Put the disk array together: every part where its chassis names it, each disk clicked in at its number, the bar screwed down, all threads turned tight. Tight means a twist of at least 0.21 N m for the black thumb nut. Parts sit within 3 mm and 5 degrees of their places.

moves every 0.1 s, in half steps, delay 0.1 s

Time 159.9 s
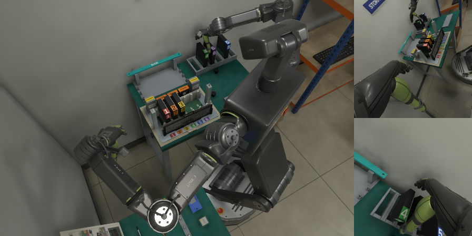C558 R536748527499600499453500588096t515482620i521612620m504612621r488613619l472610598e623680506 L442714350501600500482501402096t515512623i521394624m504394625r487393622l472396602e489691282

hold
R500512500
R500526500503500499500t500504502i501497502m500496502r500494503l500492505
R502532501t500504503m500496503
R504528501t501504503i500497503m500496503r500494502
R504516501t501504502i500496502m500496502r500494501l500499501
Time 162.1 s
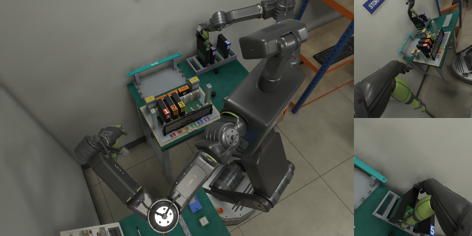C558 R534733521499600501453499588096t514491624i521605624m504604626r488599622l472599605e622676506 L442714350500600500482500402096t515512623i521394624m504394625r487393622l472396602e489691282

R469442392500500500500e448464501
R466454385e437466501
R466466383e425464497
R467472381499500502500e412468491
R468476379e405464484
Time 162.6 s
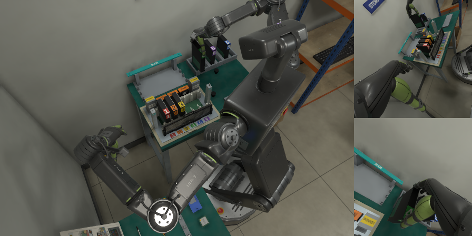C558 R526723494499600501453499588096t515491624i521605624m504604626r488599622l472599605e609668505 L442714350501600500482500402096t515512623i521394624m504394625r487393622l472396602e489691282

R468482379
R466488378
R466494378500498500500
R467500381499498502500
R469506382
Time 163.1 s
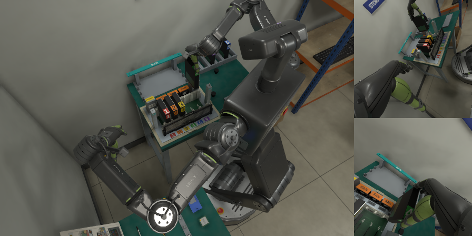C558 R516721461498600501453498588096t515491624i521605624m504604626r488599622l472599605e581660498 L442714350501600500482500402096t515512623i521394624m504394625r487393622l472396602e489691282

R471516389
R475524401
R484530431
R491530463
R499518487
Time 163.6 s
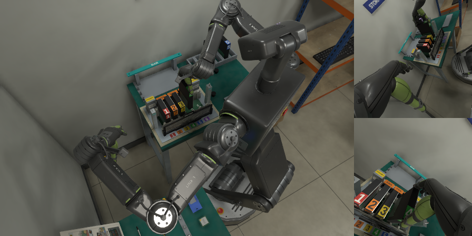C558 R508729436498600501453498588096t515491624i521605624m504604626r488599622l472599605e554663480 L442714350501600501482501402096t515512623i521394624m504394625r487393622l472396602e489691282

R504504498
hold
hold
R501496498502500501500
R499498497503502502500
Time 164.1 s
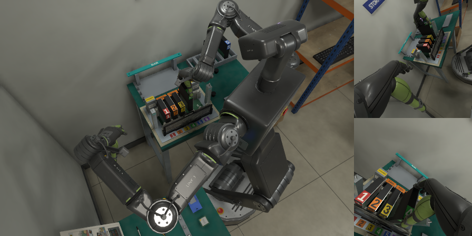C558 R508730436498600500453499588096t515491624i521605624m504604626r488599622l472599605e553664480 L442714350501600500482501402096t515512623i521394624m504394625r487393622l472396602e489691282

R501506498
R503514499t503546501i498475505
R503522499
R504528501499500502500
R506538502
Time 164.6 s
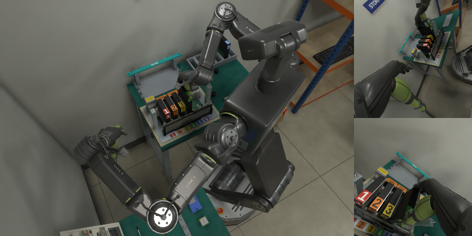C558 R508735435497600502453497588096t516491624i520606624m504604626r488599622l472599605e551666479 L442714350501600500482501402096t515512623i521394624m504394625r487393622l472396602e489691282

R506544502499500502500
R507544500
R504540501499500502500
R504532501
R503520499
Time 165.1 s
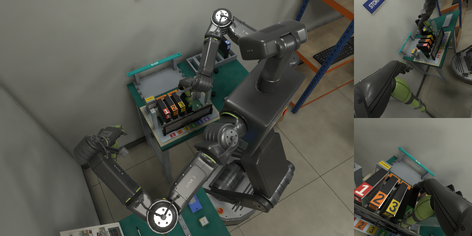C558 R508748436496600501453497588096t516491624i520606624m503604626r488599622l472599605e549674479 L442714350501600500482501402096t515512623i521394624m504394625r487393622l472396602e489691282

R503508499t501546501m501485500
hold
R504496501
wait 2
R503504499t500546501i500475505
R503510499
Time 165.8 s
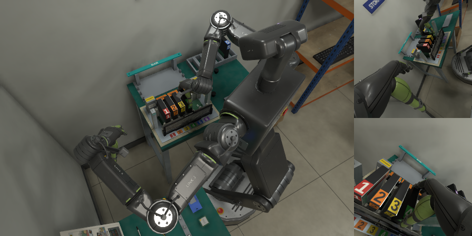C558 R508750436495600501453497588096t516491624i520606624m504603626r488599622l472599605e549675478 L442714350501600501482501402096t515512623i521394624m504394625r487393622l472396602e489691282

R504516501
R504522501
R506526502
R506528502t502548501i499476505m500486500
R504530501
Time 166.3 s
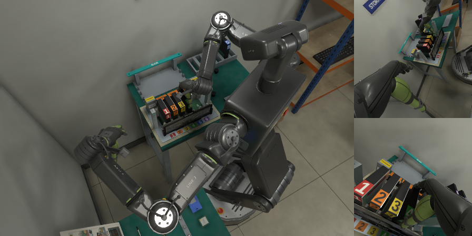C558 R508750436494600501454496589096t514490624i521606624m504603625r488599622l472599605e549676478 L443714350500600501482501402096t515512623i521394624m504394625r487393622l472396602e489690283

R506532499
R506532499499498497500
hold
hold
R504518501
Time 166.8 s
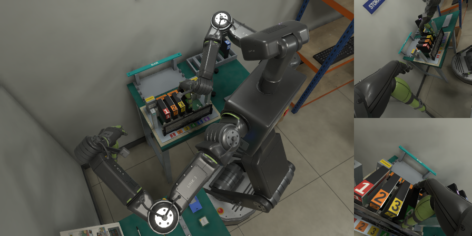C558 R508750436493600501454496589096t513491624i520606624m503604625r488599622l472599605e549676478 L443714350500600501482501402096t515512623i521394624m504394625r487393622l472396602e489691283

R504508501t502536503i500482505m501489501
R504508501t500512503i500494502m500496501
R504508501t500499500i500501500m500501500r500501500l500501499
Rt500497499i500504499m500503500r500504500l500503498
R506506499t500497499i500506498m500505499r500506500l500506497
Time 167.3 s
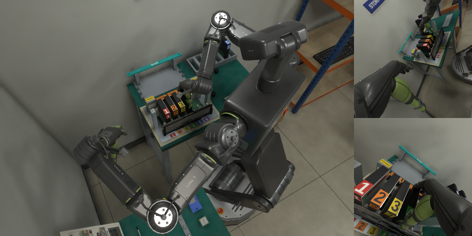C558 R508750436495600501453497588096t513488623i520607624m503605625r488600622l472599605e549676478 L442714350501600500482501402096t515512623i521394624m504394625r487393622l472396602e489691283

Rt501493496i501508495m500509496r500512497l500509495
Ri501505496m501506497l500506496
Rt501497498i501501499m501503498r500506497
Rt501501500l500503498
hold
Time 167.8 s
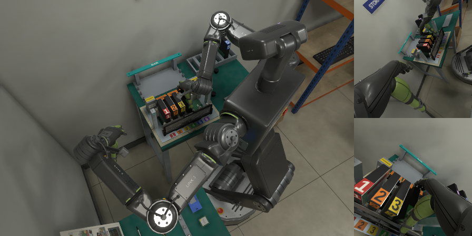C558 R508751436495600501453497588096t514481620i521613620m504613622r488612619l472606601e548676478 L442714350501600500482501402096t515512623i521394624m504394625r487393622l472396602e489691282

Ri500499500
Ri500499500l500501499
R502494501
R503476502
R506456506
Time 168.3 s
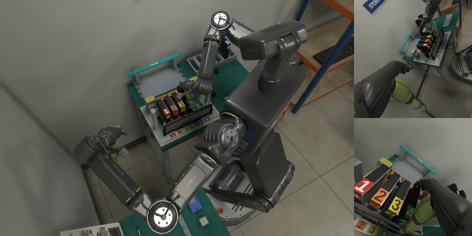C558 R508751436495600501453497588096t515482620i521612621m504613622r488612618l472610598e548676478 L442714350501600501482501402096t515512623i521394624m504394625r487393622l472396602e489691283

R515448520
R525448541
R541458571
R554470592
R560482604501500498500
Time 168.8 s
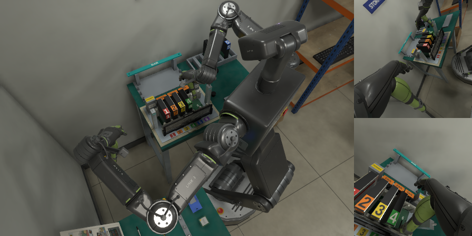C558 R514738447495600500453497588096t515482620i521612621m504613622r488612618l472610598e565666491 L442714350501600501482501402096t515512623i521394624m504394625r487393622l472396602e489691283

R561490606
R561496606
R562500605501500498500
R562504605499502497500e637508530
R562506607
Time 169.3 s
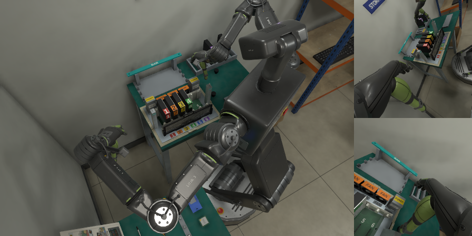C558 R529737472496600500453498588096t515482620i521612621m504613622r488612618l472610598e592667503 L442714350501600501482501402096t515512623i521394624m504394625r487393622l472396602e489691282

R561508606501500498500
R562510607
R562512607
R561512606
R561514606501500498500
